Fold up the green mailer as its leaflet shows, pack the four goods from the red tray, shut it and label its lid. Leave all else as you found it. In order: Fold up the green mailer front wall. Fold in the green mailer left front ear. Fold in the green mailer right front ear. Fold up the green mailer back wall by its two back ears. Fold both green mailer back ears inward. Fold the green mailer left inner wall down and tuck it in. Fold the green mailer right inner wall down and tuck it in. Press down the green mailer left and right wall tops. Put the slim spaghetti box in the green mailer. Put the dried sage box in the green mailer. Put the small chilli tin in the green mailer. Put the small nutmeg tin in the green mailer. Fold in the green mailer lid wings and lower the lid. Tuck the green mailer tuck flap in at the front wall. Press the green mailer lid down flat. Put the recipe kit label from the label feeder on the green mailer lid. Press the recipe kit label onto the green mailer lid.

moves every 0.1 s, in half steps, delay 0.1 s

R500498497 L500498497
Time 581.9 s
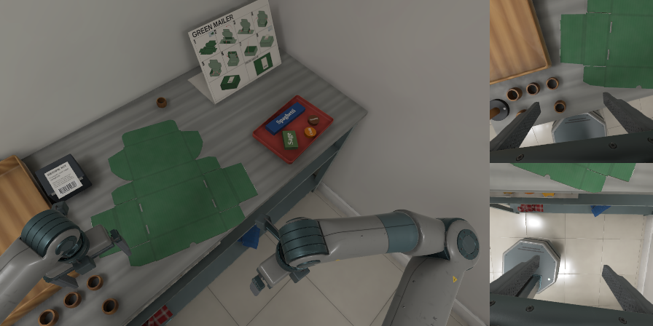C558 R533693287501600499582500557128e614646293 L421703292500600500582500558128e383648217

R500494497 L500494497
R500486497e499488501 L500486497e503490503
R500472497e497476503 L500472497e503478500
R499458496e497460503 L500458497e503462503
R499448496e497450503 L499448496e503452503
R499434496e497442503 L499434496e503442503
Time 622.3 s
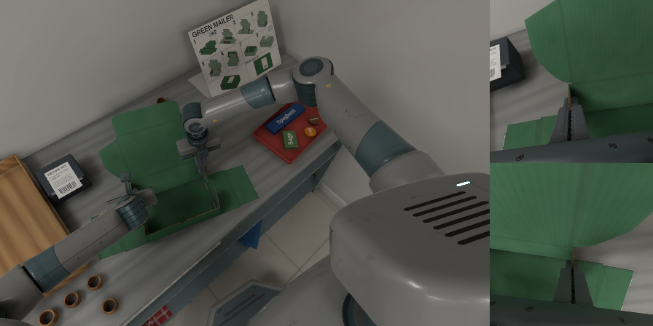C558 R479732381505600492591499541002e554629390 L422730359473577558591500541002e393654253

R549498518 L553502520
R555498523 L558502523
R543498518 L549502518
R525498510
hold
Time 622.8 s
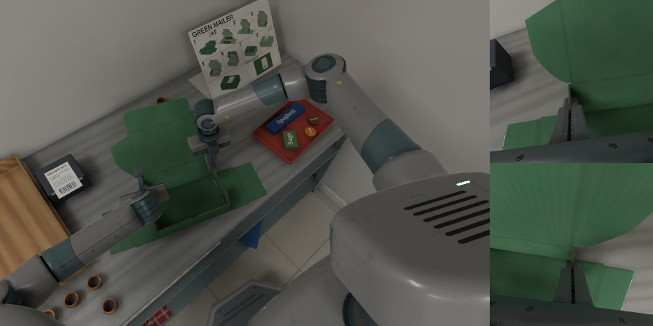C558 R487732384504600492591500541002e562629393 L430730362473577558591501541002e396658259

hold
hold
L504502499501502499510
L504502499500502500507
hold
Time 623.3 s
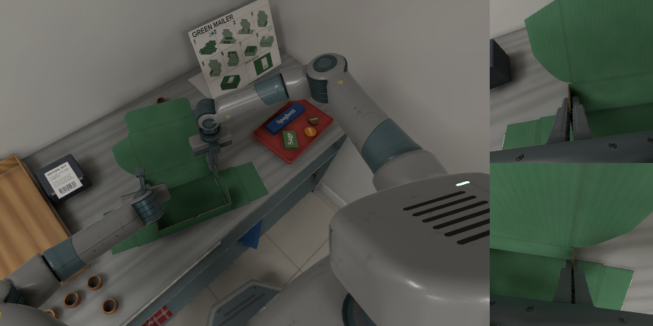C558 R488732385504600492591499541002e563628393 L432730363474577558591500541006e397658260

R501500499501500501500
R502500496508500503500e499490501 L508480488
R506500492522502510500 L519442456e482474486
R508500488535502515500 L521410422497500494500e463450458
R509502484543500518500 L502400397490506477500e442416415
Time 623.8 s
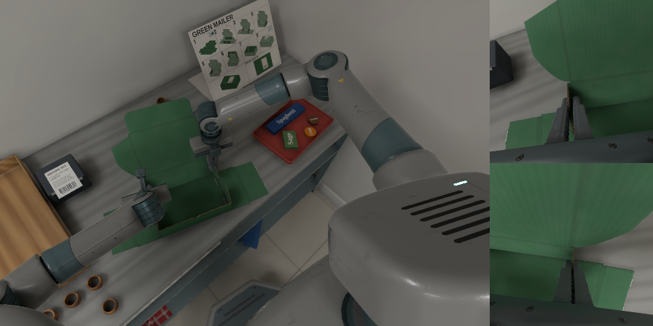C558 R488732384502600498592499540002e563627394 L434725359474577559591500540009e396657259

R508502482543500518500 L474416387481510461500
R507504483540500518500 L442446393476512452500
R504504486536500516500 L425470404476514449500
R503504489535500515500 L414486416476512449500
R505506490532500515500 L411490424477512451500
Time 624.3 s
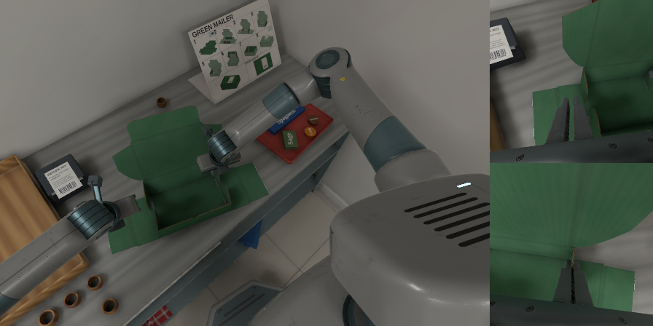C558 R490732382489595528592499540002e565625394 L425713337501588548591480535009e384639235

R506506492532500515500 L412496428479512452500e496480418
R508508491535500515500 L415520431479512449500e506520449
R506508489537500518500 L420554432475514445500e511550488
R506506492527500519500 L439594447479514449500e513562529
R504504496512500522500 L461622468484512458500e518578556
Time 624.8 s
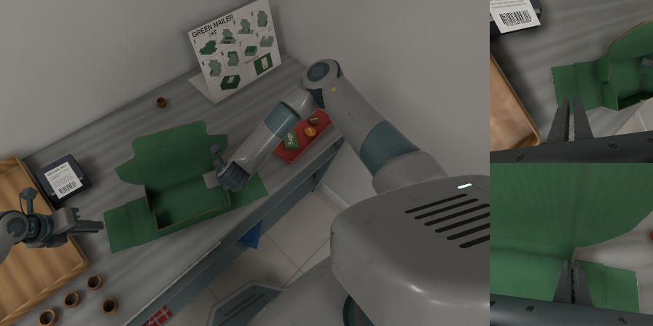C558 R490733380478583551592500540002e562632392 L406718322538587530582453533009e383635219

R507502502496500522500 L485604486490506474500
R508500503492500524500 L497560494
R508500503492500518500 L514520504
L529506509
L540504515
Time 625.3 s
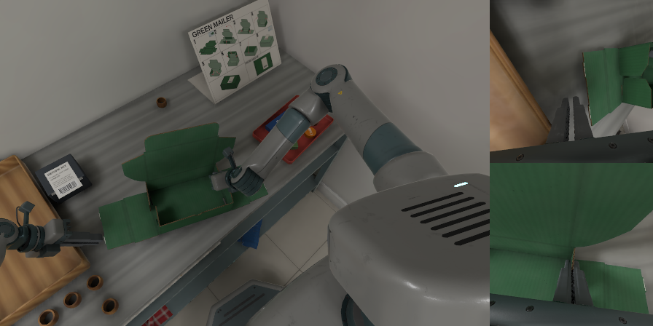C558 R491733380466580550591513540002e570637393 L403734319553581524574442533009e386646226

L542500516
R500500500503500495500 L535490515501502499500
R499500499506500489500 L526478511503500495500
R496502498508500482500 L526460511505500490500
R493502495508500479500 L533444513506500486500
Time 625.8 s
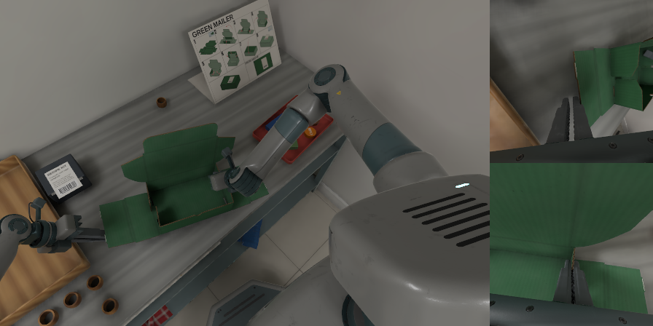C558 R491733380470580552591509540002e568637393 L410732322554581524574441532008e386647227

L542434516505500488500
R497502497506498492500 L547430520
R501502499 L540446515e494480508
L525466510
hold
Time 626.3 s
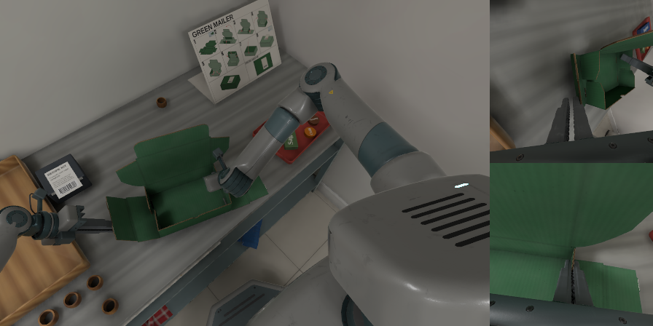C558 R490733379477582553592500540002e561635392 L417721325559577526570436531008e385644227

hold
hold
hold
L510494505500500500540
L522490513500498500540
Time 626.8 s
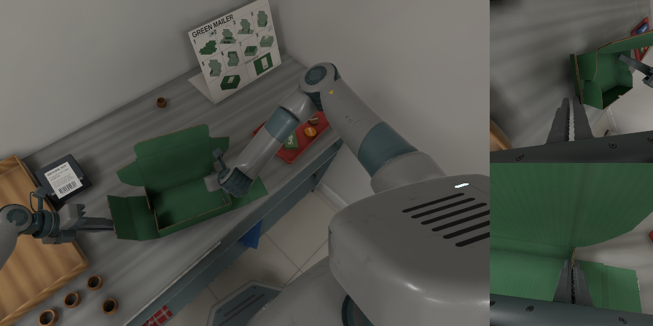C558 R490733379477582553592500540002e561635392 L418720326559576526570436531010e385643227

L545480527500498500525
L567474536
L581476546
L584486546
L574508544
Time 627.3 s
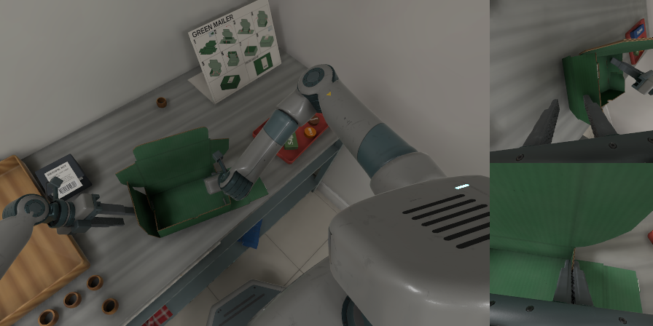C558 R490733379477580555592499540002e560636391 L429716332559577526570436532050e385643231

L564528539
L556534536e514524549
L548528532
L533516524
hold
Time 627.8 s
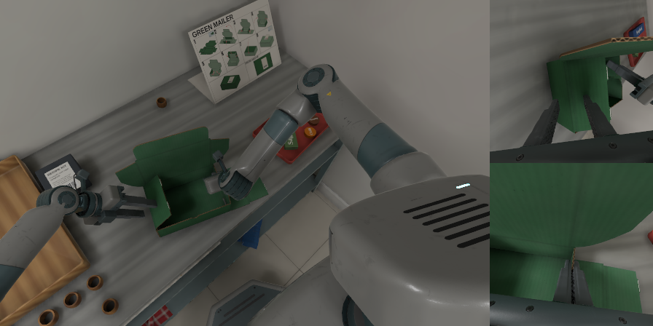C558 R491733379477580555592499540002e560636391 L441721340559576526570435532049e387647241

hold
hold
hold
L515504505495502512500
L524506508489504526500
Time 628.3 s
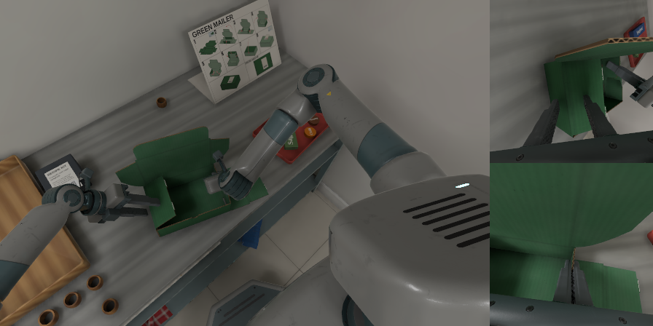C558 R491733379477580555592499540002e560636391 L442721341559577526570436532050e388648243

L528510510482504540500
L521512508480502550500
L514516504477500558500
L510520502474500561500
L507526502475500560500e540472620
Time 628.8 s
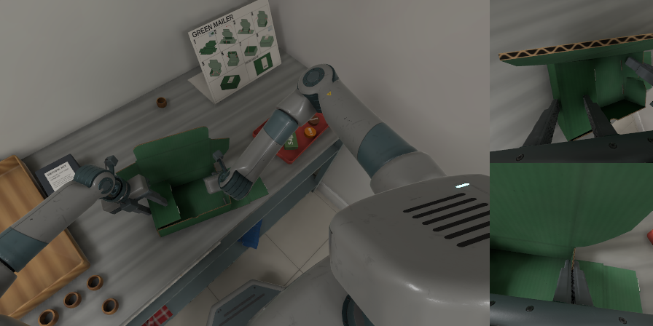C558 R491733379477580555592499540002e560636391 L446724343531594513586466537050e389642256

L503530500479502554500e546480614
L495536497482502546500
L485540492484502536500
L477540489487500530500
L472536487490500525500
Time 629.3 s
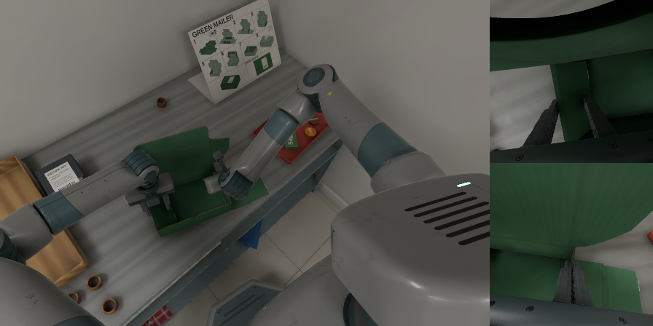C558 R491733379477580555592499540002e560636391 L445729343499600500592501539050e397638278

L481526490493500517500
L488514492
hold
hold
hold
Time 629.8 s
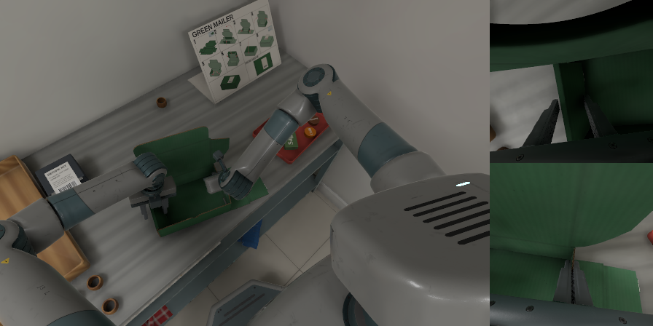C558 R491733379477580555592499540002e560636391 L442734342488599495591513539050e400639282

L499502496499500501460
L499504496499498501460
L497502497499498501467
hold
L500502497500500503500
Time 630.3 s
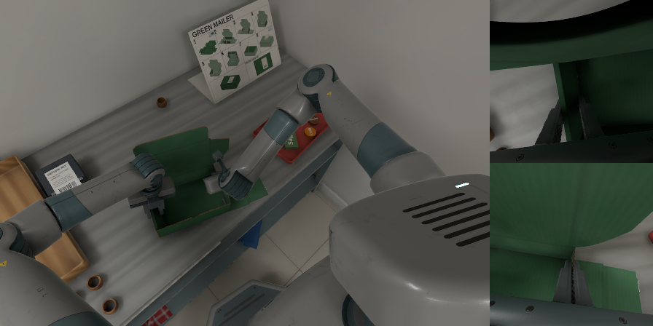C558 R490733379476580555592499540002e560636391 L442734341490599496591511539027e399639281

L501502499501500499500
L504502499503500495500
L506502500505500490500
L507502502505500488500
L508502503505500488500
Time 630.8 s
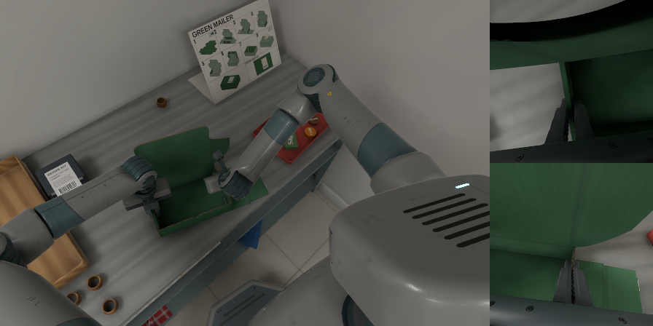C558 R491733380477580555592499540002e560636391 L441734341497600499592503540010e397640277

hold
L507502502500500500500
hold
hold
hold
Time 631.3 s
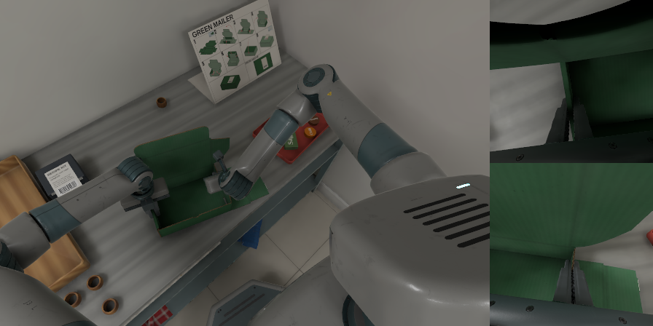C558 R491733380477580555592499539002e560636391 L441734341500600500592500540009e396640275

L504512502
L501522499
L500532500
L499540499
L499546499
L499552499
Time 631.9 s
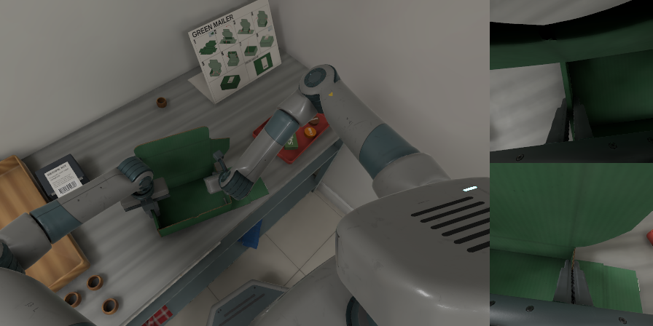C558 R491733380477580555592499540002e560636391 L441734341500600500592500540009e396641275

hold
hold
hold
hold
hold
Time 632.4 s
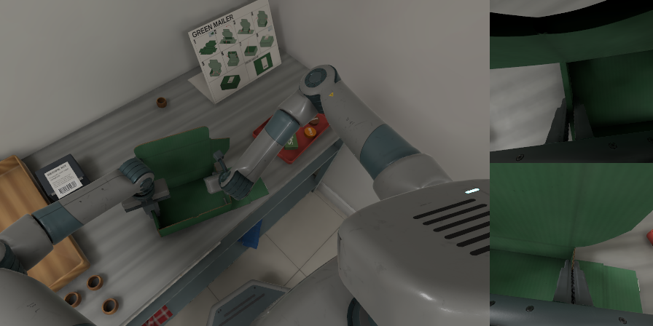C558 R491733380477580555592499540002e560636391 L441735341499600501592501540009e396642275

L500542497
R500494492499500501510 L500538497
R512458468499500501507 L503522497e504504504
R528416448496498501500 L503504497
R557394447481494506500 L503500497
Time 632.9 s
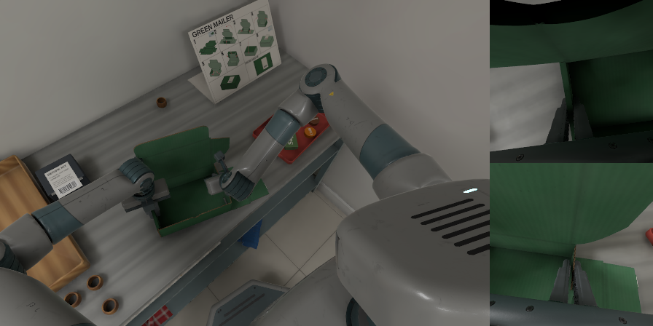C558 R492730376476581554592500540009e560635391 L441736341499600501592501540009e396641275

R586396464465490512500e647406538
R607422493455490516500e708402534
R614452516452488519500e740414513
R614476532449488518500e750430489
R614486543449488518500e743436463 Le503502503
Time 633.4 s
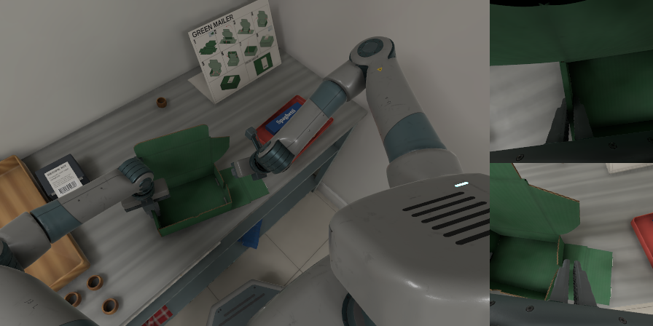C558 R510714373466589530588519543009e589618398 L442735342500600501592500540009e396641275

R609490544449488518500e711440448
R589502536457490517500e644450454 L500500497500502497500
R562516528464494516500e584470468 L499500496502502493500
R544528522471494513500e545492481 L497500497502500490500
R539536519474494510500e533512486 L496500498503500489500
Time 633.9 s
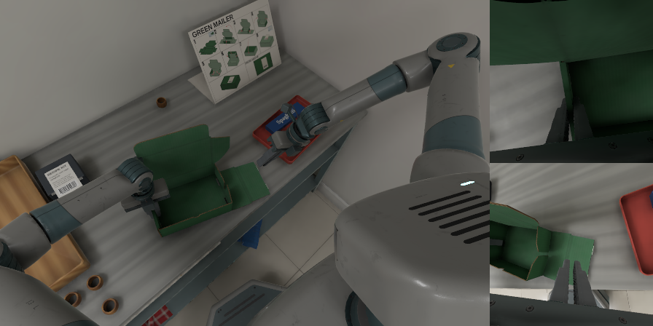C558 R530715381454589497581543539009e630607390 L442735341501600501592498540009e396641274

R536544516477494510500e529536487 L496500498505500488500
R530572513477496510500e513562494 L497500497506500486500
R524598508478496509500 L497500497507498483500
R503588500483496508500 L497500497505498488500
R481556488e480568505 L497500497503498492500
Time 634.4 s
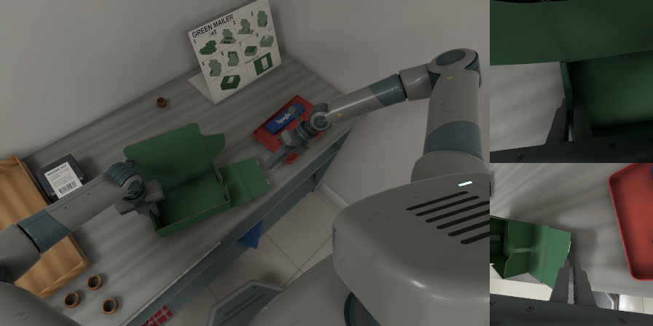C558 R536727385449584481577554534009e636615387 L441735341510599505591489539009e393641268

R464522481e477540507 L497500497502500496500
R459504478e477530507
R466492482500500503500e487522504 L500500497497500505500
R475480487498500507500 L503500497494500514500
R478464487497500511500 L504500499490500519500
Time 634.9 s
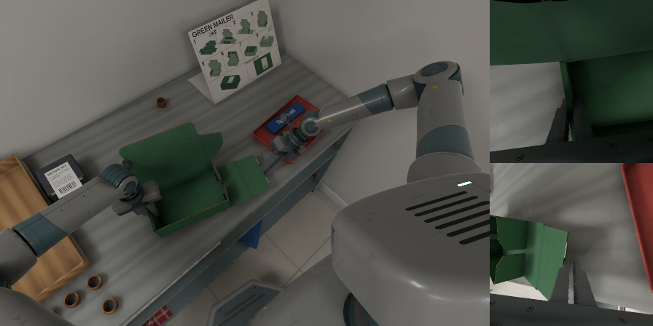C558 R530733382447582477575558532008e632625388 L441735341511599506591487539009e393642266

R471444486495500512500 L508500500490500519500
R463434482497500511500 L508500500492500515500
R453430478 L504500499
R460446479498500504500
R474466486
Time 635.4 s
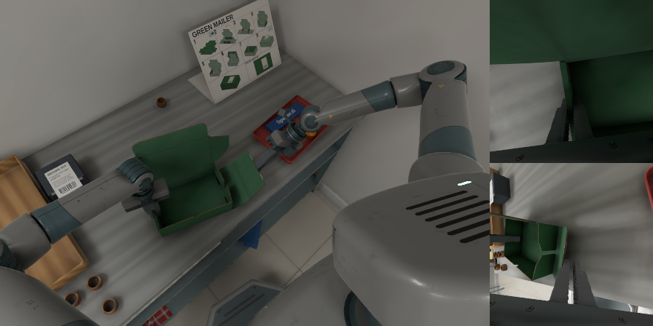C558 R523722379442577475571564531008e634624387 L442735342501600501592499540009e396641274

hold
hold
hold
R495494491500500500540
R487490485500500500540e481490509
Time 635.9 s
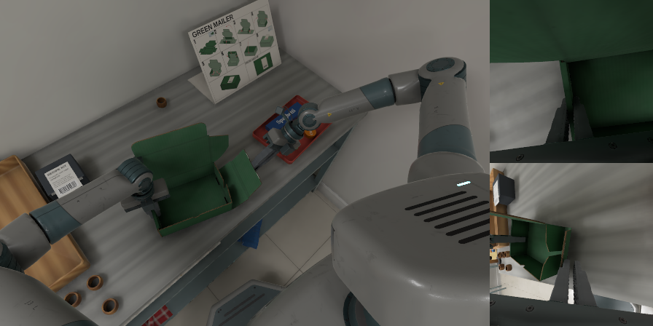C558 R521720378441577474571564530008e633622388 L442735341501600501592499540009e396641274

R463480474500500500538
R437474465
R419476460
R413486460e403482533
R423508462e411504526
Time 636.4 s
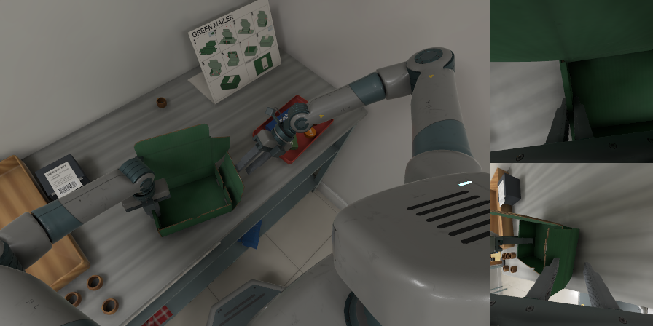C558 R511716373441577475571564530050e624619392 L442735341499600501592500539009e396641275

R432528466e427534517
R442534471
R449528476501500499500
R456520478505500488500
R463516480510500475500
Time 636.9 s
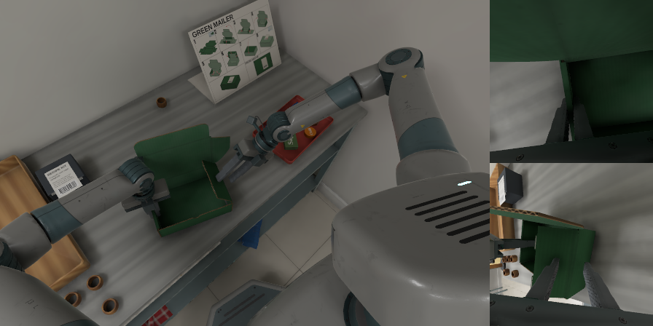C558 R498721367442577475571563530050e609623395 L442736341499600501592500539009e396641274

R473510484516498461500
R481512488521498452500
R491516492524500443500e344452503
R495520494526500439500e328448493
R497524497527500441500
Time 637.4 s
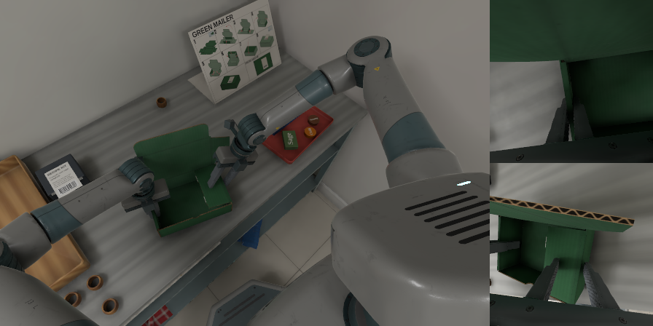C558 R493724365468594486586535536050e587618398 L441735341499600501592500539009e396641274

R503528500526500445500
R513532502521500452500
R522534507516500458500
R528538510513500467500
R531536510511498474500e453530483
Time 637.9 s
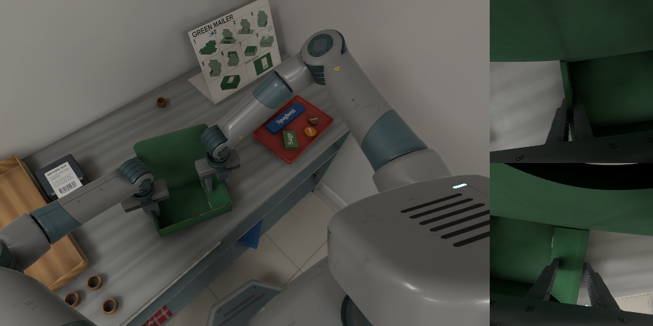C558 R494730365503600501592496539050e557613393 L441736341500600501592500540009e396641274

R524526508508498482500
hold
R510506502502500496500
hold
hold
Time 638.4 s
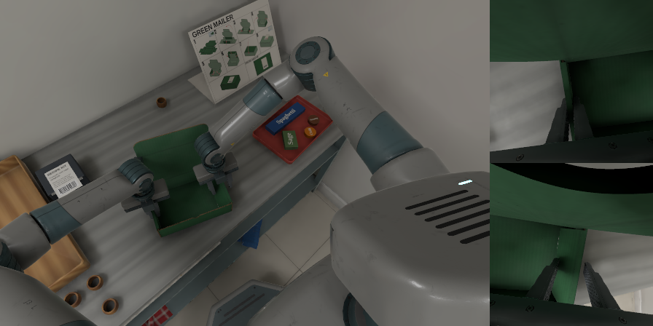C558 R496734366513599505591486539051e550616390 L441736341500600501592500540009e396640274

R507502502500500500460
R507502502500502500460
R507502502501502499460
R507502502
R507502502499500501500
R506502500495500507500
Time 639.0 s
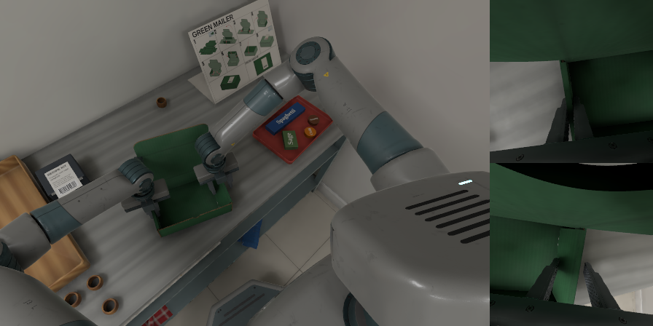C558 R497734366513599506591486538051e551616390 L442736341500600501592500540009e396640274

R507500502495500512469
R506500500494500514500
R503500500494500514500
R500500497495500512500
R500500497497500505500
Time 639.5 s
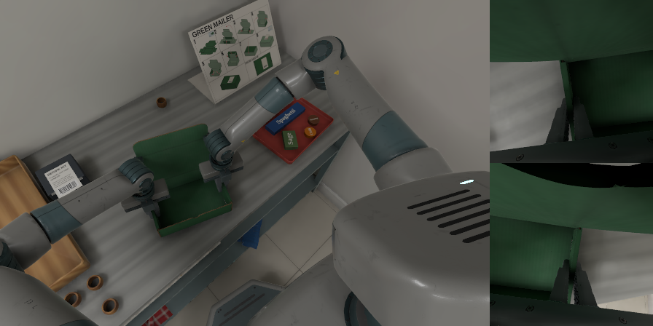C558 R497734367502600501592498539009e559617393 L441736341499600501592500540009e396640274

R500498497499500501500
hold
hold
R501510499
R504520499
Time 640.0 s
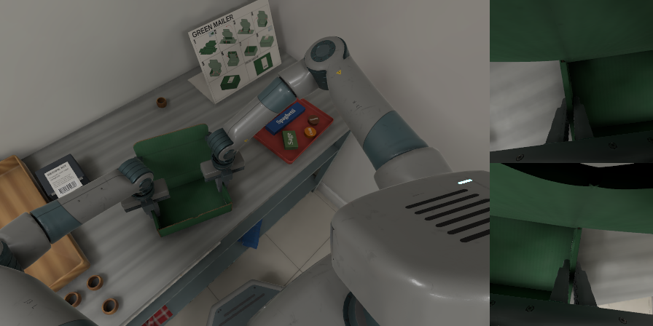C558 R497734366501600500592499539009e560617394 L441736341499600501592500540009e396640274

R504530499
R504538499
R504544499
R504548499
R504546499
